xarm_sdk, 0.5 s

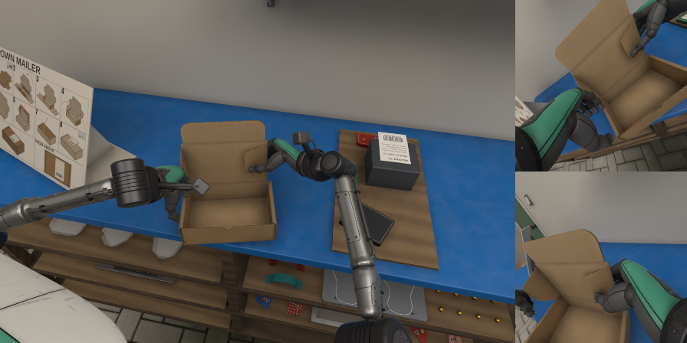R 651 -94 922, -21 79 -58, 97 26 1, 3, tips 15 40 123, 22 59 125, 4 59 124, -12 58 121, -27 58 109. L 508 39 924, 0 -2 -100, -99 -13 1, 50, tips 15 -14 124, 21 -80 125, 4 -79 126, -13 -80 121, -27 -82 110. Base. Camera 118 -210 1513, 65 13 -74, 19 -98 0
right.set_servo_cartesian([651.0, -93.6, 921.6, 179.4, -54.8, 105.6])
right.set_gripper_position(30)
right.move_thumb(15.5, 40.5, 122.8)
right.move_index(21.6, 59.1, 124.9)
right.move_middle(3.7, 58.6, 124.4)
right.move_ring(-12.1, 58.1, 121.3)
right.move_little(-27.3, 57.7, 109.3)
left.set_servo_cartesian([508.5, 38.9, 924.1, 179.7, -1.0, -82.2])
left.set_gripper_position(445)
left.move_thumb(14.9, -14.3, 124.1)
left.move_index(21.3, -79.8, 125.4)
left.move_middle(3.9, -79.4, 125.7)
left.move_ring(-12.6, -79.7, 121.4)
left.move_little(-27.4, -81.7, 109.5)
base.move(0.0, 0.0, 0.0)

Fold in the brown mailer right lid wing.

right.set_servo_cartesian([651.0, -93.6, 920.4, 179.5, -54.8, 105.6])
right.set_gripper_position(0)
right.move_thumb(15.4, 56.3, 116.3)
right.move_index(20.1, 47.6, 121.0)
right.move_middle(3.8, 55.0, 122.6)
right.move_ring(-12.1, 56.7, 120.5)
right.move_little(-27.3, 55.7, 109.3)
left.set_servo_cartesian([525.9, 68.9, 924.7, 182.7, -2.5, -103.7])
left.set_gripper_position(446)
left.move_thumb(15.4, -14.2, 124.3)
left.move_index(21.3, -79.9, 125.4)
left.move_middle(3.8, -79.1, 126.5)
left.move_ring(-12.6, -79.9, 121.4)
left.move_little(-27.4, -81.9, 109.5)
base.move(0.1, -0.1, 0.0)
